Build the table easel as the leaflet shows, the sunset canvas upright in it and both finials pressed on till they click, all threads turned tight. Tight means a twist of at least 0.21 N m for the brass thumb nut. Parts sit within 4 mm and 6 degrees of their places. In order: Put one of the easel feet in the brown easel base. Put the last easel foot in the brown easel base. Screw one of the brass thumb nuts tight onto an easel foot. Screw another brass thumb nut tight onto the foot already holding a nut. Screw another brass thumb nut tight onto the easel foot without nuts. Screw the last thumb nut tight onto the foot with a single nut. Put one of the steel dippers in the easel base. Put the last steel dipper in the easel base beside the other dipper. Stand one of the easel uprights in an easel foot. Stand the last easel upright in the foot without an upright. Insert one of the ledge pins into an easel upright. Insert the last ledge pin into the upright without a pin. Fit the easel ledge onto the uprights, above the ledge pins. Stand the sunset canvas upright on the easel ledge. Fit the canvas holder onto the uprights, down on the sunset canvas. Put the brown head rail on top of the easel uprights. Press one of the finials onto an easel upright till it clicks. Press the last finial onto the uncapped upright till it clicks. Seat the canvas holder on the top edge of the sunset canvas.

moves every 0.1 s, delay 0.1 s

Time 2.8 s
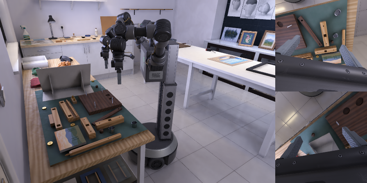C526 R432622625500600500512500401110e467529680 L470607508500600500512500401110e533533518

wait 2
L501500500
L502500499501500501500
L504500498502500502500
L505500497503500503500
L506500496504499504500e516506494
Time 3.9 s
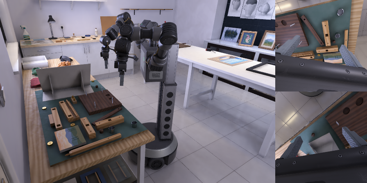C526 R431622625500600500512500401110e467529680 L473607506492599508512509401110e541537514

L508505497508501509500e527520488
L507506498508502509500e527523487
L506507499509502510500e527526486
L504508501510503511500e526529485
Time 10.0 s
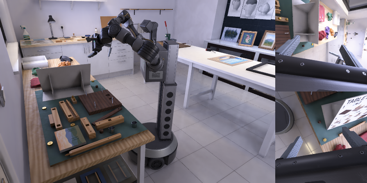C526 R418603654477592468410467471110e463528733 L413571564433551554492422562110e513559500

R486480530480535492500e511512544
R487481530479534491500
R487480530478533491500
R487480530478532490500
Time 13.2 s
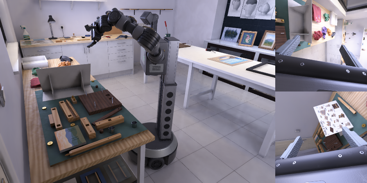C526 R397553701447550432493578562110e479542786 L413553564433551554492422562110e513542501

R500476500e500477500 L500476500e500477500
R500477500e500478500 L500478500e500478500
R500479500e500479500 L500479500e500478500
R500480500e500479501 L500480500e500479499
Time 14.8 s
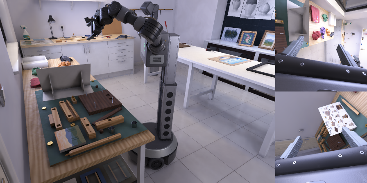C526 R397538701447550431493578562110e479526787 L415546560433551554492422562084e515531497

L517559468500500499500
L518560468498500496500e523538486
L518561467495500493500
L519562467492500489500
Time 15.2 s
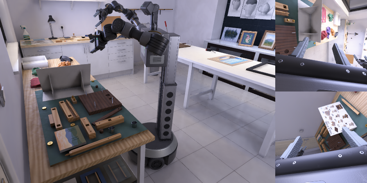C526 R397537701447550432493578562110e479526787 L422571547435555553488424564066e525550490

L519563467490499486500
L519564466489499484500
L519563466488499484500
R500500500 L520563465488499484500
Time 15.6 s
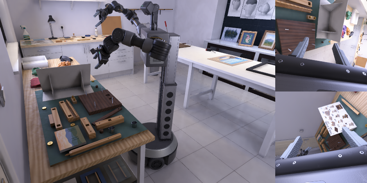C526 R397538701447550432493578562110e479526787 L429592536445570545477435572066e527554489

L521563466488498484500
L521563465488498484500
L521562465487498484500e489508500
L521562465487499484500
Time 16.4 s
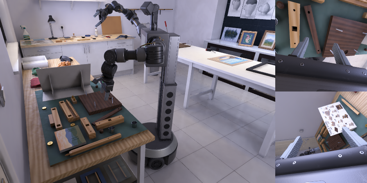C526 R397538701447550432493578562110e479526787 L445639509479596518454474585066e520560489

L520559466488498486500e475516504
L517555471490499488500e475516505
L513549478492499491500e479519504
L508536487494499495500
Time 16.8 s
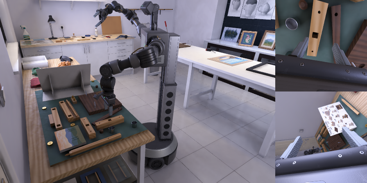C526 R397538701447550432493578562110e479526787 L452663496498600503450497586066e508566491

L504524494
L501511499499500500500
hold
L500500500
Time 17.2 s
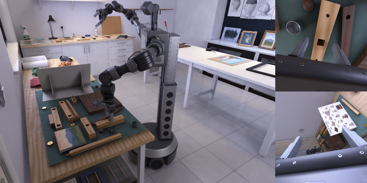C526 R397538701447550432493578562110e479526787 L454670495500600500449500586066e506569491

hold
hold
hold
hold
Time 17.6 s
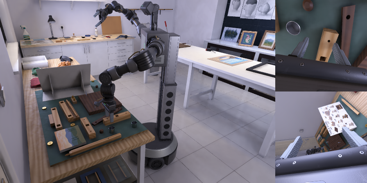C526 R397538701447550432493578562110e479526787 L453670495500600500449500586066e506569491

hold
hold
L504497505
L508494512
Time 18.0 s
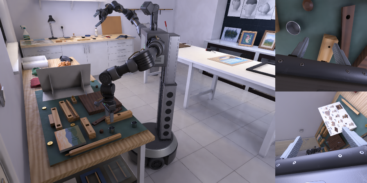C526 R397538701447550432493578562110e479526787 L454669495500600500449500586066e507569491

L513490521
L517490526
L516495525
L513503519500499499500
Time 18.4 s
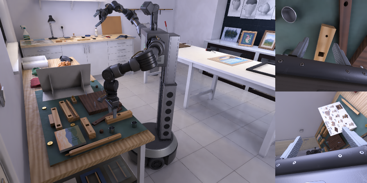C526 R397538701447550432493578562110e479526787 L459666504499600500449500586066e511569490

L506509511
L502511504
L500508501
L501503500
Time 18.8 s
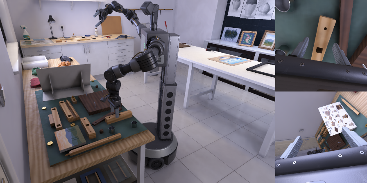C526 R397538701447550432493578562110e479526787 L461669507500600500449500586066e511570490

hold
hold
hold
L501502501500501500500
L502504503
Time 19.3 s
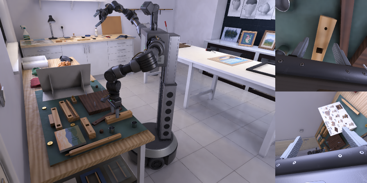C526 R397538701447550432493578562110e479526787 L461670507500600500449500586066e511570490

L503509504
L503512504
L502516502
L501518501
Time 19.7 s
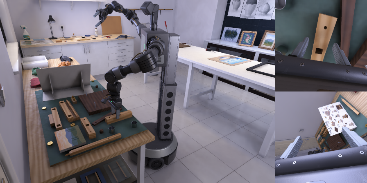C526 R397538701447550432493578562110e479526787 L462672508500600500449500586066e510571490

L500516500
L500511500
L500505500
hold
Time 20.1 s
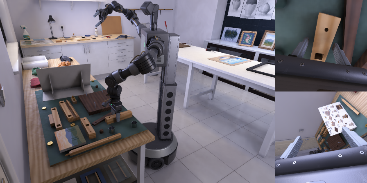C526 R397538701447550432493578562110e479526787 L462678508500600500449500586066e508573491

hold
L500500500500501500460
L500500500500501500460
L500500500500500500460
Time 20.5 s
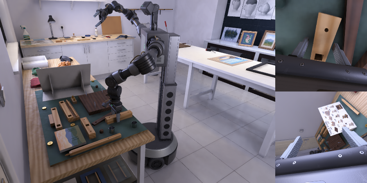C526 R397538701447550432493578562110e479526787 L462679508500600500450500587060e508573491

L500499500500500500460
L500499500500500500460
hold
hold
L500494500
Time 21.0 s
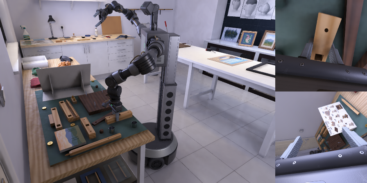C526 R397538701447550432493578562110e479526787 L462679508500600500450500587040e508573491

L500488501
L500479501
L501474500
L501475500
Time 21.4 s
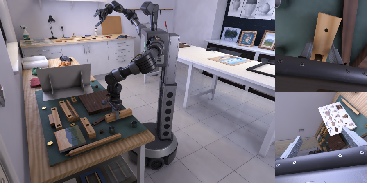C526 R397538701447550432493578562110e479526787 L462674508500600500450500587040e510572490

L500481500
L500490500e502493499
L500496500
hold
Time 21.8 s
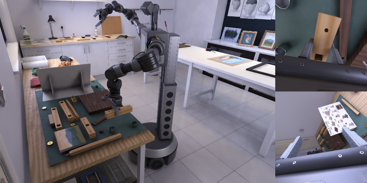C526 R397538701447550432493578562110e479526787 L462668508500600500450500587040e512569490

hold
hold
L497493504
L492486509
L484475518
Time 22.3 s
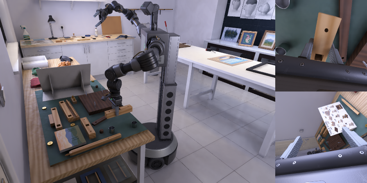C526 R397538701447550432493578562110e479526787 L462667508500600500450500587040e512569490

L478468526500499500500
L471469534
L466477539
L462488543
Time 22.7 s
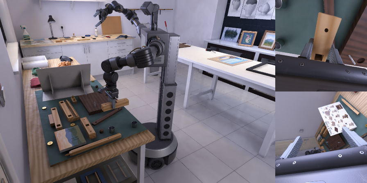C526 R397538701447550432493578562110e479526787 L454657517500600500449500586040e504565492

L460494545e447491526
L460498545501500500500e449493529
L463499542e455495528
L471499533e466498523
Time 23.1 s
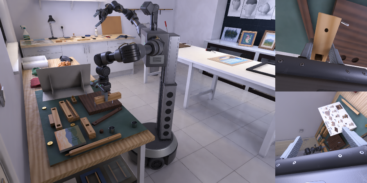C526 R397538701447550432493578562110e479526787 L439654533500600500449500586040e485561501

L481499523
L491500511500499500500
L497499504
hold
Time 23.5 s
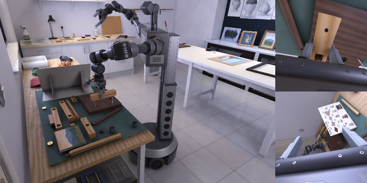C526 R397538701447550432493578562110e479526787 L430654543500600500448500586040e474561508

hold
hold
L500500501
L500501501
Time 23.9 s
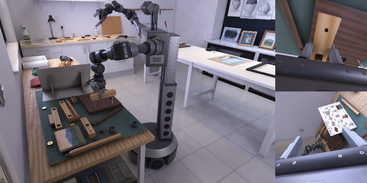C526 R397538701447550432493578562110e479526787 L430654543500600500448500586040e474561508

L501503500
L501504500
L501505500
L500505500
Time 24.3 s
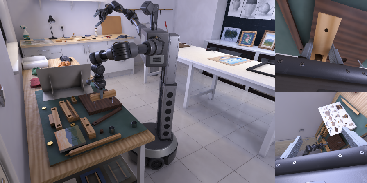C526 R397538701447550432493578562110e479526787 L431655543500600500448500586040e474562508

L500506500500501500500
L501506500
L501506500
L501505500
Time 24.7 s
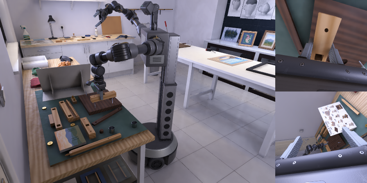C526 R397538701447550432493578562110e479526787 L431658543500600500449500586040e474564509

L500505500
L500505500
L500505500
L501504500
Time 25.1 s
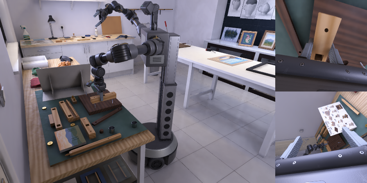C526 R397538701447550432493578562110e479526787 L431660543500600500449500586040e473565509

hold
L500501500
L500500500
hold
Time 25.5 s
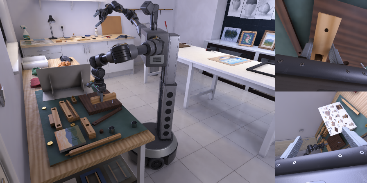C526 R397538701447550432493578562110e479526787 L431661543500600500449500586040e473565509

hold
L500502500
L500506500
L500512500
L500515500
L500517500
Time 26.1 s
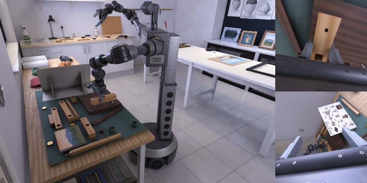C526 R397538701447550432493578562110e479526787 L430664543500600500449500586040e473568509

L500516500
L500514500
L500511500
L500507500
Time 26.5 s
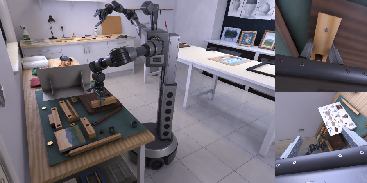C526 R397538701447550432493578562110e479526787 L430670543500600500449500586040e472571510

L500504500
hold
hold
hold
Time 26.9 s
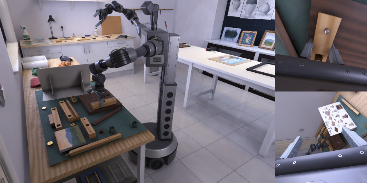C526 R397538701447550432493578562110e479526787 L430672543500600500449500586040e472572510

L500500500500500500514
hold
hold
hold
hold
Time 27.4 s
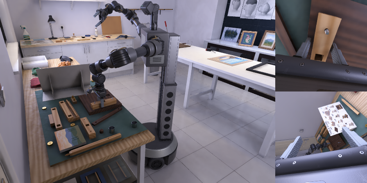C526 R397538701447550432493578562110e479526787 L430672543500600500449500586054e472572510

hold
L501497500
L501491500
L500482500
L500474500e503482497
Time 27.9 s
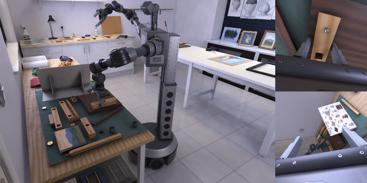C526 R397538701447550432493578562110e479526787 L430669543500600500449500586054e472570510

L500472500
L500476500
L501484500
hold
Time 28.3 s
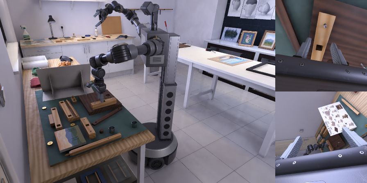C526 R397538701447550432493578562110e479526787 L430660543500600500449500586054e473565509

L500498500500500500500
L500500500
hold
L500499499500499500512
L499495493500495500500
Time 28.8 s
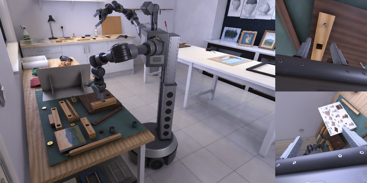C526 R397538701447550432493578562110e479526787 L430659543500600500449500586054e473564509

L497490484500488500500
L495483470500478500500
L493478458500469500500
L492479447500463500500e518489488
